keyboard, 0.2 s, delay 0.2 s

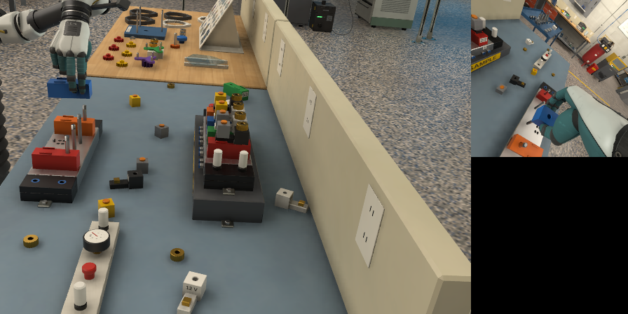R -311 390 1101, 0 100 0, 8 0 -100, 26, tips 16 26 124, 24 67 125, 7 67 125, -10 43 56, -22 42 51. Base. Camera 564, 4 44 90, 100 -10 0

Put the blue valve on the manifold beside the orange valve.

> a2 f17 s6 e1 j1 x15
